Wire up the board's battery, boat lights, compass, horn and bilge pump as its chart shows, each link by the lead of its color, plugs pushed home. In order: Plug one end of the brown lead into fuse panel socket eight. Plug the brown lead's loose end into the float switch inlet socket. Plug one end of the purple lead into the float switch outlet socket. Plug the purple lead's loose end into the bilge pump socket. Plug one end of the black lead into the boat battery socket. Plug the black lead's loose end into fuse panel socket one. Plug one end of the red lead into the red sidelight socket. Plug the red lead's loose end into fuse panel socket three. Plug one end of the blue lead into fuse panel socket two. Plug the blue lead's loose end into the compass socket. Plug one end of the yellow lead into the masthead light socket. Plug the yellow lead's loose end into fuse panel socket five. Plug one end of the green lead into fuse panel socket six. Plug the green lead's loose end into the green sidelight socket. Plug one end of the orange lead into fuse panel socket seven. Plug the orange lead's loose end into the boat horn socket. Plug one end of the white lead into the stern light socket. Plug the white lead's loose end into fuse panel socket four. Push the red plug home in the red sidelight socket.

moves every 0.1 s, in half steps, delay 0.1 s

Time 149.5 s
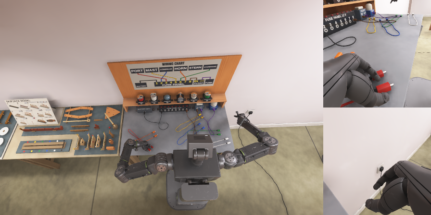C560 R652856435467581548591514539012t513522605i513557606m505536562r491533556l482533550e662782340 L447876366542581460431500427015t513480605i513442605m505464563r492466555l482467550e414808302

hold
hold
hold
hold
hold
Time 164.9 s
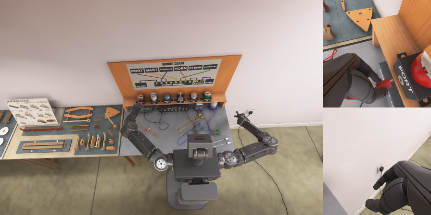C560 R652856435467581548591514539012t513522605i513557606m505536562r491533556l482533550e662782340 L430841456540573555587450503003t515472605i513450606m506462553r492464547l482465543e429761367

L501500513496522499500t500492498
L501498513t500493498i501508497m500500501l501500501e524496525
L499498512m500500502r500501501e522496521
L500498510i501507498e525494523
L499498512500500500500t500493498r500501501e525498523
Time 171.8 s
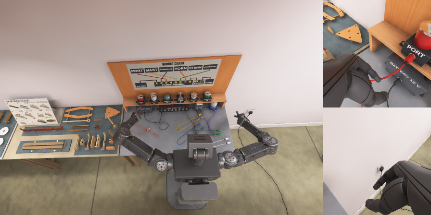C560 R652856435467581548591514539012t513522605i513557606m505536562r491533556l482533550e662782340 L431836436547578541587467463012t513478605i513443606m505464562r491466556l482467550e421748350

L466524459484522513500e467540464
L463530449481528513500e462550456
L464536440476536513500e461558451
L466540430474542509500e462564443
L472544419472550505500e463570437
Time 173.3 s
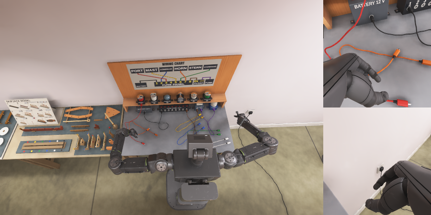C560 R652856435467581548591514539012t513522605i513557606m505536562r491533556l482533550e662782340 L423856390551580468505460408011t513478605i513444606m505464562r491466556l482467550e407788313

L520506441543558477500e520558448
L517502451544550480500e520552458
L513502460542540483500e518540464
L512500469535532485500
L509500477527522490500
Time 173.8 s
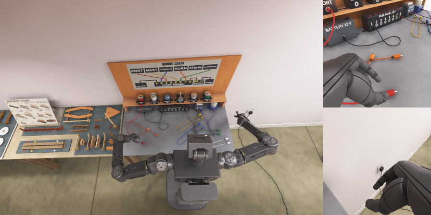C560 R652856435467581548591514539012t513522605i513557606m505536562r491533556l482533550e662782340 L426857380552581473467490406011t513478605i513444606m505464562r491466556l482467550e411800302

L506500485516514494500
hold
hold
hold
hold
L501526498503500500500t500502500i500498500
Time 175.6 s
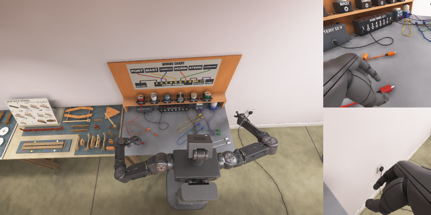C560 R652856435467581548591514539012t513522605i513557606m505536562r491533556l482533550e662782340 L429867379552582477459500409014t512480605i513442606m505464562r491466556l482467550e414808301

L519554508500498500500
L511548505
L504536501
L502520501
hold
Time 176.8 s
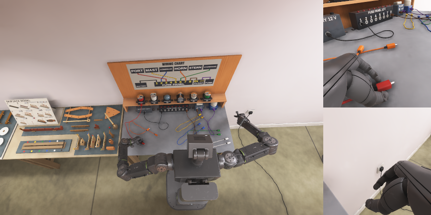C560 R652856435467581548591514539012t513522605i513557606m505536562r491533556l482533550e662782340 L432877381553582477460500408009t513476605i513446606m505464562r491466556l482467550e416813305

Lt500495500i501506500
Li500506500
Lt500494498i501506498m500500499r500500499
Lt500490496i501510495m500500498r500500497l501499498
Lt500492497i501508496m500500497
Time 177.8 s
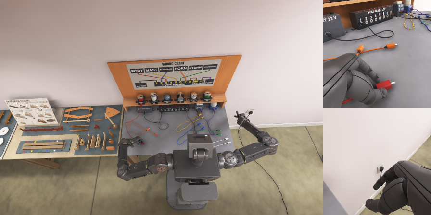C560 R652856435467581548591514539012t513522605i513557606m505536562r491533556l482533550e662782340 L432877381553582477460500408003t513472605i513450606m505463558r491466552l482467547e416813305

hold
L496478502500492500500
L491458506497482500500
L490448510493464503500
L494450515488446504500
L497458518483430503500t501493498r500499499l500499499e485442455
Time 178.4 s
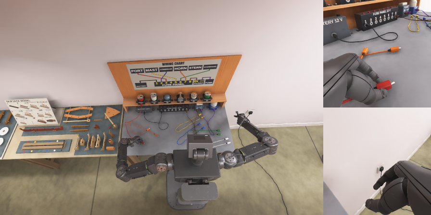C560 R652856435467581548591514539012t513522605i513557606m505536562r491533556l482533550e662782340 L431873382554582480467499405003t513473605i513450606m505463556r491466551l482467546e415810303

L501464520482420502500t501492498i501508497m500500499e490446456
L501468520483414500500t501491497i501509497m500499498r500499498l500499499e494456459
L502468521482412497500t501490497i501510496l500499498e495458469
L502470521483410496500t501488496i502511496m500500498r500499498e495464479
L504472522484410491500t501487496i502512496m500500498r500499498
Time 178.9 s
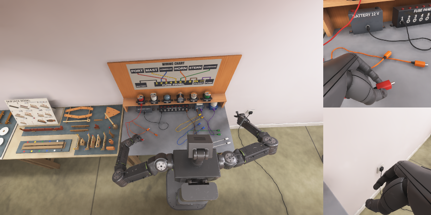C560 R652856435467581548591514539012t513522605i513557606m505536562r491533556l482533550e662782340 L431866386557582499519486403003t513472604i513451605m505462555r492465549l482465545e413801294

L505478523485410490500
L503480524486410488500
L501484523486408488500
L500486524489408488500
L500490524490408486500
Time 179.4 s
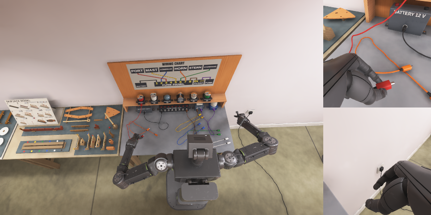C560 R652856435467581548591514539012t513522605i513557606m505536562r491533556l482533550e662782340 L432862391556580524568473432003t513472604i513450606m505462553r492464547l482465543e415803292

L501492523492408484500e526572533
L502494521494416484500e523562541
L505496518496426485500e510540544
L504498515496440488500e499516543
L502498511497454490500e487496540
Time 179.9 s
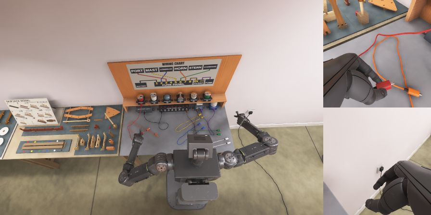C560 R652856435467581548591514539012t513522605i513557606m505536562r491533556l482533550e662782340 L432861397542577549591461483003t513472604i513450606m505462553r492464547l482465543e420816297

Lt502492498i502509497e488488528
L500500500500486497500t502495499i501506498m500500501
Lr500500501l501501501
Lt501494498m500500502
Lr500501502
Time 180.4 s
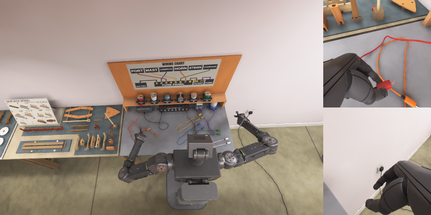C560 R652856435467581548591514539012t513522605i513557606m505536562r491533556l482533550e662782340 L432861399534576556591458502004t514473605i513450606m505462554r492464548l482465543e418816302

hold
B500499500
B500493500
B500483500
B500470500
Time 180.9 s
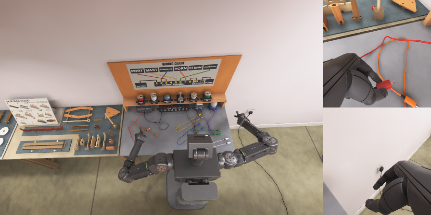C560 R653856435467581548591514539012t513522605i513557606m505536562r491533556l482533550e663782340 L432861399534576556590457502004t514473604i513450606m505462555r492465549l482466544e419816302

B501458500
B501448500
B501442500
B501438499
B501437499
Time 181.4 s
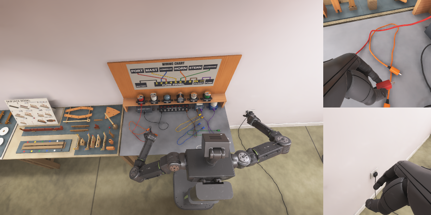C560 R676856436467581548591514539012t513522605i513557606m505536562r491533556l482533550e685782341 L456861399534576556591458502004t514473604i513450606m505462555r492465549l482466544e442816303

B501438500
B500443500
B500450500
B501459500
B501470500
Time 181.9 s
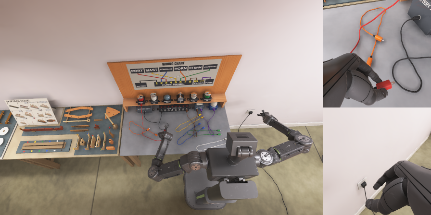C560 R708857436467581548591514539012t513522605i513557606m505536562r491533556l482533550e716782341 L487860400534576556591458502004t514473604i513450606m505462555r492465549l482466544e473816303

B500483500
hold
hold
hold
hold
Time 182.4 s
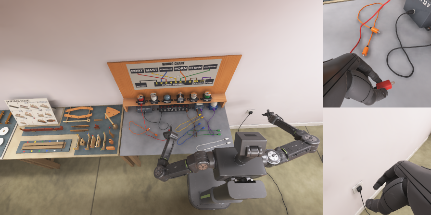C560 R715856436467581548591514539012t513522605i513557606m505536562r491533556l482533550e725782342 L495861400534576556591458502004t514473604i513450606m505462555r492465549l482466544e481816303

hold
hold
hold
hold
L498486516t500494499m500501501l500500501e485482524
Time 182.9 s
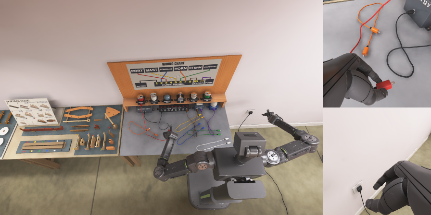C560 R716856436467581548591514539012t513522605i513557606m505536562r491533556l482533550e724782342 L495861400534576556591458502004t514473604i513450606m505462555r492465549l482466544e481816304

L499472536e471462548
L502456563e460438582
L500450583e461434600
L496458603t500493498i501508498e480460611
L494476616t500492497i501509497m500499499l500500499e504496616
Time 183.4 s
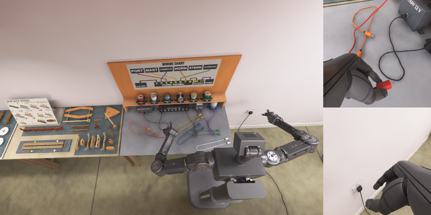C560 R715856436467581548591514539012t513522605i513557606m505536562r491533556l482533550e724782342 L495856409534576556591458502003t513473605i513450606m505464556r492465550l482466545e476809314

L495506621t501490497i502510497r500499499e526524616
L499536622500500500500t502489497i502511496m500499498r500499498l500499498e545548610
L502562619t502488497i502512496e561564604
L505578611t502488496i502513495m500500498r500499498e570566598
L504580601
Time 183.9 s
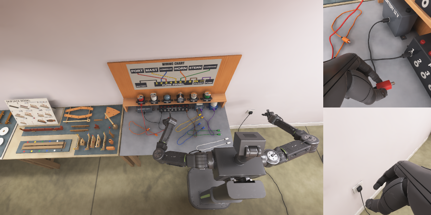C560 R715856436467581548591514539012t513522605i513557606m505536562r491533556l482533550e724782342 L494858432534576555590457503003t513472605i514451606m505462554r492464548l482465543e481813335

L504572588
L504554571
L502536556
L502518536
hold
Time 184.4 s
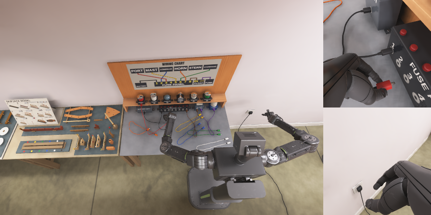C560 R715856437467581548591514539012t513522605i513557606m505536562r491533556l482533550e724782342 L495870449534576555590457502003t513472604i514451605m505463553r492464547l482465543e493821350

hold
Lt501492498i500509497
Lt501495499i500505498m500500501r500500501
Lm500500502r500501501l500501501
Lr500501502l501501502
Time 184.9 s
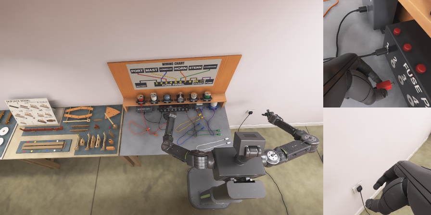C560 R715856436467581548591514539012t513522605i513557606m505536562r491533556l482533550e725782342 L495871452534576555591458502004t513473605i513451605m505463553r492464547l482465543e495822352

Lt501493498m500500502
hold
L500500500
L500500507
L500500514
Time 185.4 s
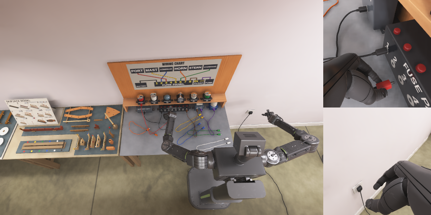C560 R715856436467581548591514539012t513522605i513557606m505536562r491533556l482533550e724782342 L495872452534576555591458502004t513472604i513450605m506463555r492465549l482466545e495822352

L498498516
L498498516
L498498513
L499498512
L499498509
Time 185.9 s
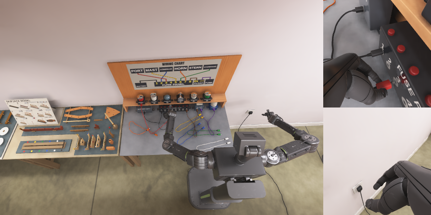C560 R715856436467581548591514539012t513522605i513557606m505536562r491533556l482533550e724782342 L495872455534576555591458502003t513472604i513450605m506463555r492465549l482466545e497822355

hold
Li501508498
Lt502493498
Lt503492498i502510497m500500499l500500499
Lt503491497i502511496r500500499l500499499
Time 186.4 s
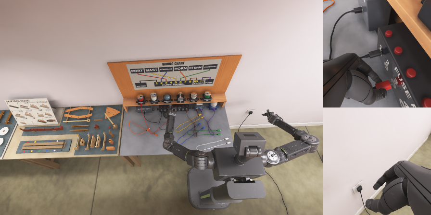C560 R715856436467581548591514539012t513522605i513557606m505536562r491533556l482533550e724782342 L495872456534576555591458503003t512472604i513450606m506463555r492465549l482466545e498822357

Lt503487496i502515495
L506498502t504477491i504523490
L511496505t505471486i506529484m500500499
L516494509t505471486r500499499l500500499
L516492512t505471486i506530483m500500499
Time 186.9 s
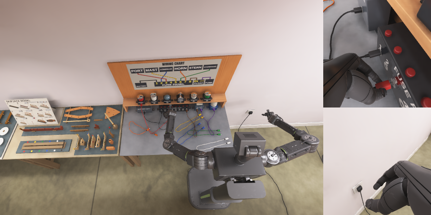C560 R715856436467581548591514539012t513522605i513557606m505536562r491533556l482533550e724782342 L495872456534576555591458503002t513471604i513451606m506463554r492465548l482465544e498822357

L512494514
L507496515
L501498516
L497500515
L498500516
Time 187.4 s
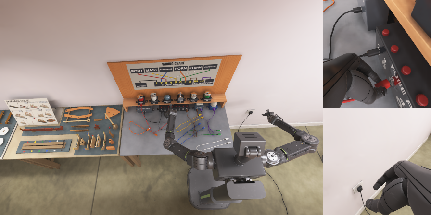C560 R715856436467581548591514539012t513522605i513557606m505536562r491533556l482533550e724782342 L496871457533577555591458503001t514470604i513450606m506463554r492464548l482465543e499822358

L501500516
L507498515
hold
hold
L509496509
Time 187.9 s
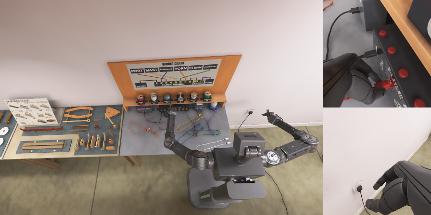C560 R715856436467581548591514539012t513522605i513557606m505536562r491533556l482533550e724782342 L495872458534577555591458503001t512470604i513450606m506463553r492464548l482465543e500821359

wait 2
L503498502t503486495i503517494
L498500499t500501500i500501500
L497500498i500499500
L495498497t500502500
L492486487t501502500i500499499
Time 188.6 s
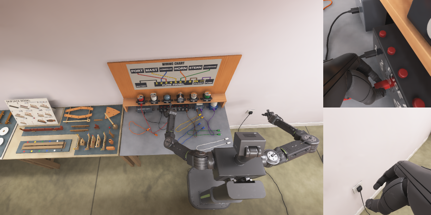C560 R715856436467581548591514539012t513522605i513557606m505536562r491533556l482533550e724782342 L495871458534576555591458503004t511471604i513447606m506463553r492464548l482465543e500821359

L488472475t501502500i500498500
L496458453500506503500t501506500i500495499m500500502r500500501l500500502
L516450433501514506500i500496499m500502504r500502505l500501503e444484441
L559452427502530511500m500501506r500501504l501503504
L601460427503544517500i500500501m500500506l500501504
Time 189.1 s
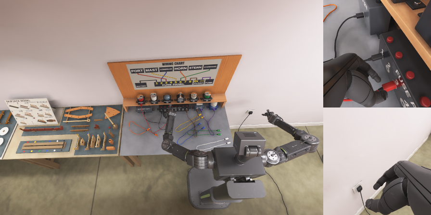C560 R715856436467581548591514539012t513522605i513557606m505536562r491533556l482533550e725782342 L495866453534576555591459500011t512477604i513443605m506463555r492464549l482465544e494820353

L633470433505554521500i500501500m500500503r500502503
L647476435507560522500i500501500m500500502r500502503l500500502
L654482435508562523500m500500502e492504477
L654486435511562522500r500499502l501500502e497506483
L654490435512562521500l500500501
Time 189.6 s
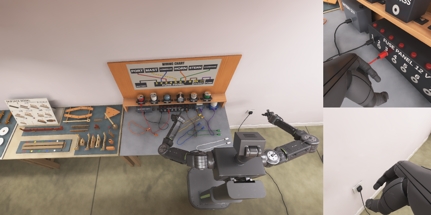C560 R715856436467581548591514539012t513522605i513557606m505536562r491533556l482533550e724782342 L518860439540580545591473468012t512478604i513443605m506464561r492467554l482467549e488820344

L654496435513562519500
L655500433517564517500
L654506435518562515500
L640508440518558513500e526530501
L623514447516550512500e527528504
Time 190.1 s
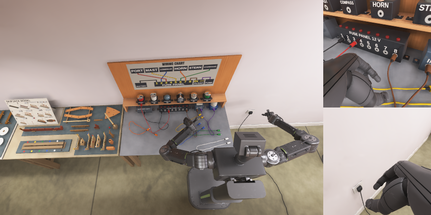C560 R715856436467581548591514539012t513522605i513557606m505536562r491533556l482533550e724782342 L548860427545582536572490432012t512478604i513443605m506464562r492466556l482467550e491824342

L592520460511538508500
L561528472508526506500
L533524484
hold
L503506495
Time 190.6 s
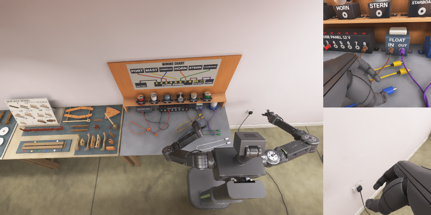C560 R716856436467581548591514539012t513522605i513557606m505536562r491533556l482533550e724782342 L566864419548582530554500416012t512478604i513443605m506464562r492466556l482467550e495829342

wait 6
L497498498
hold
hold
hold
L498506506t500502500i500498500
L500516514501502498500
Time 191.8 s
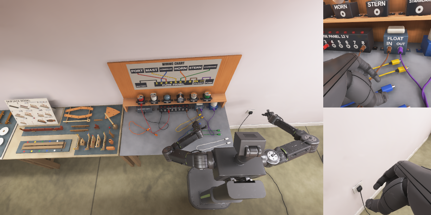C560 R715856436467581548591514539012t513522605i513557606m505536562r491533556l482533550e724782342 L567864419549582530553500415012t512478604i513443605m506464562r492466556l482467550e495829342

L500528524
L501540530500504500500
L500550527
L501554520
L500546510
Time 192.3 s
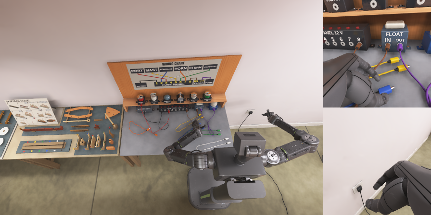C560 R715856436467581548591514539012t513522605i513557606m505536562r491533556l482533550e724782342 L567871424549582529551500414015t512480604i513441605m506464562r492466556l482467550e498831343

L498536503
hold
L498510499
hold
hold
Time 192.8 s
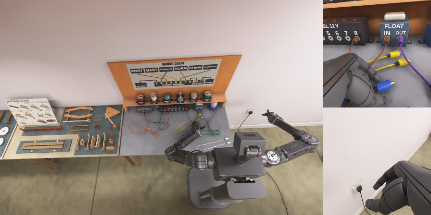C560 R715856436467581548591514539012t513522605i513557606m505536562r491533556l482533550e724782342 L567877425549582529551500414015t512480604i513441605m506464562r492466556l482467550e500833342

hold
Lt500498500i499502500
Lt500496500i500504500
Li500504500
Lt500496500i500505500
Lt500497500i500504500
Lt500497500i500505500
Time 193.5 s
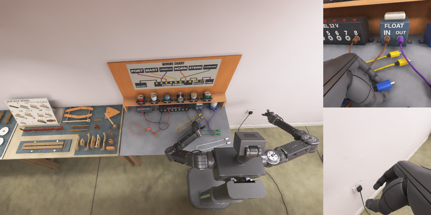C560 R716856436467581548591514539012t513522605i513557606m505536562r491533556l482533550e724782342 L567877425549582529551500414008t513476604i513446605m506464562r492466556l482467550e500833342

Lt500497500i501505500
Lt500497500i501505500
Lt499500500i500502499
Lt500494499i501507498m500500499r500500499
Lt501489497i502511496m500500497r500500497l501500498
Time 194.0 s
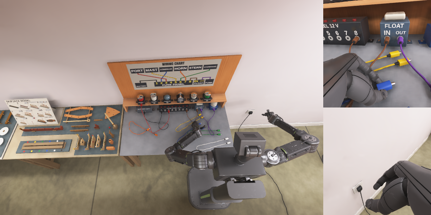C560 R715856436467581548591514539012t513522605i513557606m505536562r491533556l482533550e724782342 L567877425549582529551500414005t513474604i513450605m506464562r492466556l482467550e500833342

Lt501487496i502513495
Lm500500497
Li502512496m500500497r499500498l500500498
Lr499500498
Lm500500497r500500498l500500498
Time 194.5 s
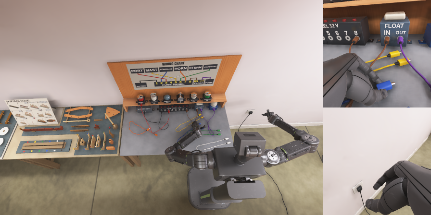C560 R716856436467581548591514539012t513522605i513557606m505536562r491533556l482533550e724782342 L567877425549582529551500414003t513473604i513452605m506464558r492466552l482467547e500833342

hold
Lm500500497r500500498l501499498
hold
L497496498t501486495i502515494m500499498r500500498l500499498
L493474495502502497500t502479492i503521490r500499498e483484503
L490446493503508492500i504522490
L490410490506520485500t503479492l500499499
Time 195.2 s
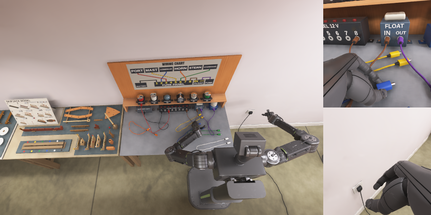C560 R716856436467581548591514539012t513522605i513557606m505536562r491533556l482533550e724782342 L567877425549582529551500414003t512473604i514452605m506463554r492466549l482466544e499833342

L490384490508534474500m500500499r500499499
L491362491512548462500
L494348491513558453500e414380500
L496340492513560450500e421366508
L497336490513558450500
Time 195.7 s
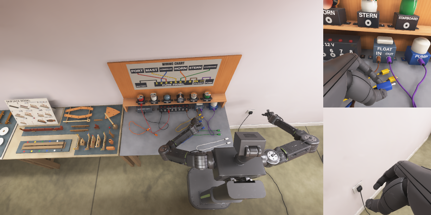C560 R715856436467581548591514539012t513522605i513557606m505536562r491533556l482533550e724782342 L566855423568570520530497405003t512473604i513452605m506463553r492465547l482465543e486819342

L496332492510548458500t503477491r499499499
L495326494508538469500
L495324494503530478500
L500324490502526484500
L505326486501524488500
